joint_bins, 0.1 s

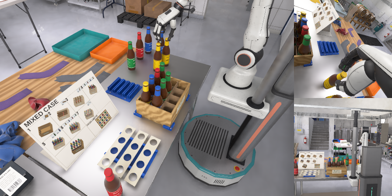R joints 16 4 110 25 64 -100, 575 -10 274, 0 3 -100, 71 71 2, 41, tips 21 36 176, 34 97 178, 9 97 178, -14 57 94, -31 55 85. Torso joints 522. Base. Camera 137 1034 859, 34 -61 -71, -88 -48 0

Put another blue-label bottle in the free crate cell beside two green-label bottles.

134 137 117 125 134 122 75 128 128 128 128 128 128 128 128 128 128 128 128 128 128 128 128 128 128 128
